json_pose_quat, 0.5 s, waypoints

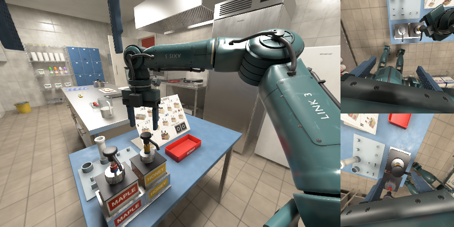R 492 -132 301, 0 0 -100, -67 -74 0, 74. L 352 -8 523, 0 0 -100, 0 -100 0, 110. Base. Camera 112 -42 495, 83 -42 -38, -45 -89 0
{"right": {"position": [0.492, -0.132, 0.301], "rotation": [0.003, -0.932, 0.362, 0.000], "gripper": 0.074}, "left": {"position": [0.352, -0.008, 0.523], "rotation": [0.000, -1.000, 0.000, 0.000], "gripper": 0.110}, "base": [0.000, 0.000, 0.000]}

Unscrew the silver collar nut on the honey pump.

{"right": {"position": [0.493, -0.136, 0.185], "rotation": [0.003, -0.933, 0.361, 0.000]}}
